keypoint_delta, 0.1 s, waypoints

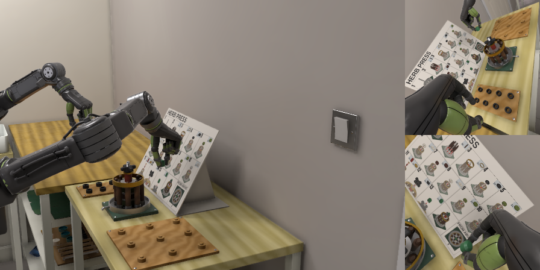R -117 447 1438, 0 100 -1, 66 1 75, 8, tips 15 27 124, 16 54 126, 7 45 63, -10 42 56, -22 42 51. L -438 400 1688, 0 100 0, -95 0 32, 12, tips 15 -28 124, 15 -66 126, 7 -43 74, -10 -40 66, -21 -39 60. Base. Camera 614, 0 24 97, 100 0 0

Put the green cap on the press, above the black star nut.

R476498510505500506494500496t503522493i504479490m500499500r500500500l500500500 L500500500496500501505500498t500500500i500500500m500500500r500500500l500500500 B500500500
